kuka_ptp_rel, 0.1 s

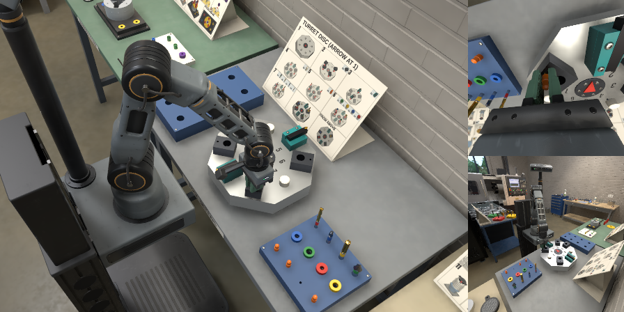R joints 27 8 132 0 40 -27, 348 -148 131, 0 0 -100, 1 100 0, 12. Torso joints 527. Base. Camera -91 -718 1153, 34 52 -78, 85 -52 2

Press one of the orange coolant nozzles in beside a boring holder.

PTP_REL {A1 -0.04, A2 0.44, A3 0.03, A4 -0.01, A5 -0.46, A6 0.05}
GRIP(0.5)
